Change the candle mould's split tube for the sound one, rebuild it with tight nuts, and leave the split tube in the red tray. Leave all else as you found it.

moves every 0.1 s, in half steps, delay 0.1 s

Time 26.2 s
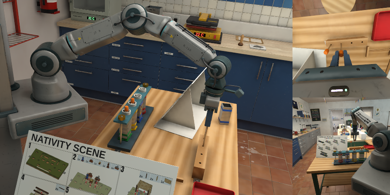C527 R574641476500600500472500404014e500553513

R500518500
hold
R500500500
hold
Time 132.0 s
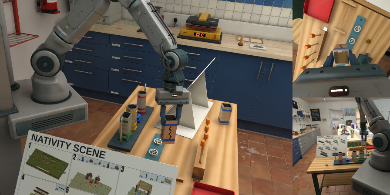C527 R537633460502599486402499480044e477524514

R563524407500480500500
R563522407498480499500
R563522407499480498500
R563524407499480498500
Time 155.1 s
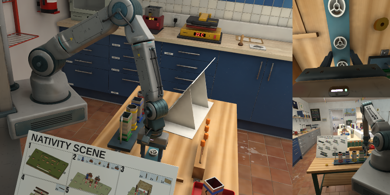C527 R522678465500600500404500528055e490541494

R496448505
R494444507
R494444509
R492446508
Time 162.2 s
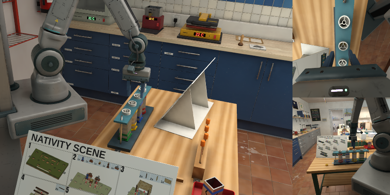C527 R503635517500600500401500513041e448508523

R498504387498448499500
R498504385498446499500
R497506389498448499500
R496508399500450500500
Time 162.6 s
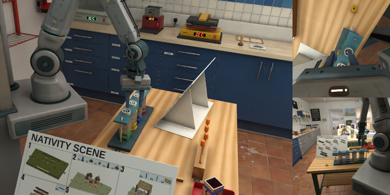C527 R502636493501600500403501476041e451508513

R497522412498452499500
R496544424498454499500
R487566432498456501500
R477580434498458499500
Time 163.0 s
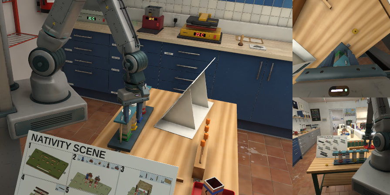C527 R501641474501600500418501443041e457511503

R466584435500462500500
R462584436500470500500
R468576444498480499500
R474560458
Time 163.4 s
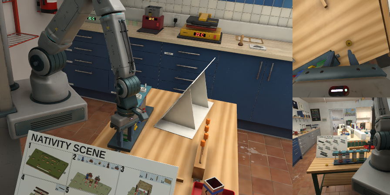C527 R495658460500600501436501423041e466520486

R484538475
R492516490
R498504499500500500500
hold
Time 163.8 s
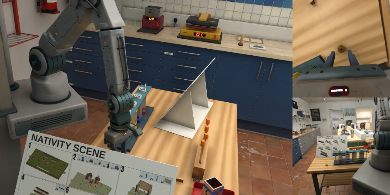C527 R491667454500600500439500421041e468526477

hold
hold
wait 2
R500520500500490500500
R502540499500482500500
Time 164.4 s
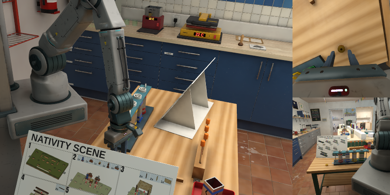C527 R491667454500600500439500421041e469526477

R502548499500486500500
R501540498
R499524502
hold
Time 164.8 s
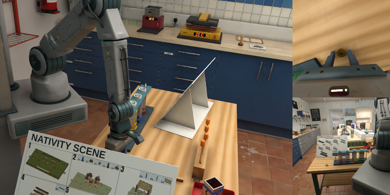C527 R491676454500600500446500416041e473533472

R500500500
R498500499500500500460
R498500499500500500460
R500500500500500500460
hold
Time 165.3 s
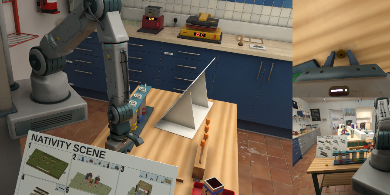C527 R491677454500600500446500416041e473534471

hold
R500500500500500500490
R500498500500500500490
R500498500500500500490
hold
hold
R500500500
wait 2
R500476500
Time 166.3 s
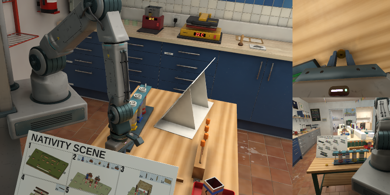C527 R491677454500600500446500416027e473534471

R499450502500498500500
R500424506500484500500
R501410513500464500500
R501412521500438500500
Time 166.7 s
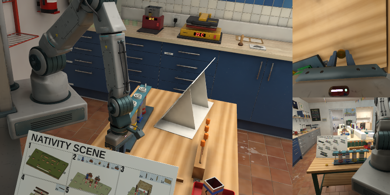C527 R492665455501600500454500411027e465523478

R498422531499414502500
R499434535499400502500
R499444535500396500500
R499452535500396500500
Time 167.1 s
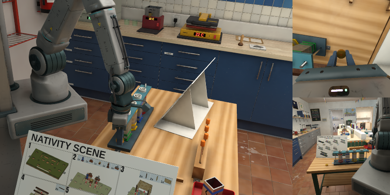C527 R491651460500600500506500400027e455515484

R499456535500394500500
R499462535500394500500
R498468531500394500500
R498472531498394499500
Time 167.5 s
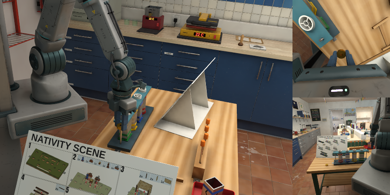C527 R491641468500600500575500433027e445510487

R500476531500394500500
R500478531500394500500
R500480529500394500500e475494499
R500482529500394500500e475494499
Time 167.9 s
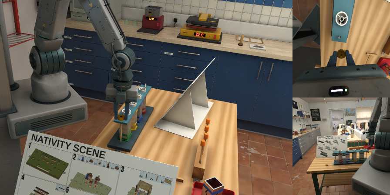C527 R491636474500600500600500505027e439507489

R498482531500394500500e479496502
R498484531500398500500
R498486531500410500500
R500488529500444500500
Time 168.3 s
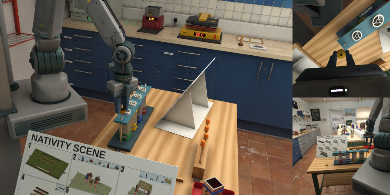C527 R491632481500600500568500574027e434506489

R499488525
R500494516
R500498506500500500500
R500500500
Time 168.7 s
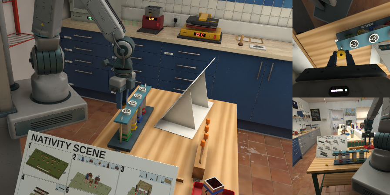C527 R491630486500600500548500588027e433505492

hold
hold
hold
hold
